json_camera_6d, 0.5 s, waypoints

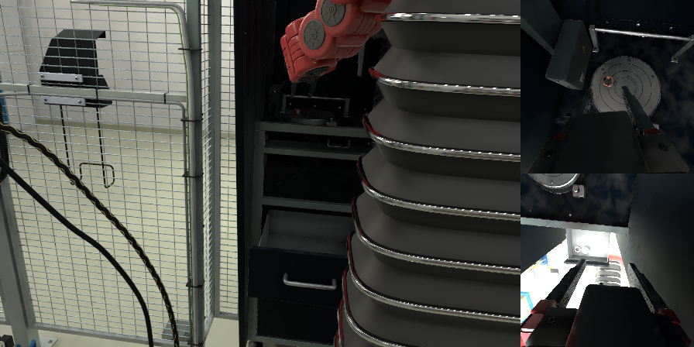R 342 -299 1200, -4 94 35, 99 8 -12, 80. L 148 -285 1467, -10 55 83, 99 -1 12, 54. Camera 771, 4 -94 -35
{"right": {"position": [0.342, -0.299, 1.200], "rotation": [0.138, -0.340, 0.930, 0.990, 0.082, -0.117], "gripper": 0.080}, "left": {"position": [0.148, -0.285, 1.467], "rotation": [-0.071, -0.835, 0.546, 0.993, -0.006, 0.120], "gripper": 0.054}}

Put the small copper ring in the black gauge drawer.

{"right": {"position": [0.342, -0.299, 1.200], "rotation": [0.138, -0.341, 0.930, 0.990, 0.083, -0.116], "gripper": 0.080}, "left": {"position": [0.143, -0.246, 1.526], "rotation": [-0.068, -0.833, 0.549, 0.992, 0.001, 0.124], "gripper": 0.054}}
